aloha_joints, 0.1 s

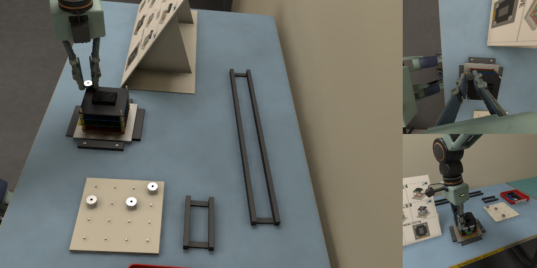R joints -24 7 5 115 -1 58 -79, 377 183 97, 0 -1 -100, 95 31 0, 17. Torso joints 225. Base. Camera 585 -499 675, 6 68 -73, 100 1 9
[-0.411, 0.124, 0.084, 2.003, -0.019, 1.018, -1.381, 0.13, 0.225, 0.000, 0.000, 0.000]

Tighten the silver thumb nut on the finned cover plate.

[-0.438, 0.120, 0.054, 2.009, -0.011, 1.010, -0.925, 0.09, 0.225, 0.000, 0.000, 0.000]
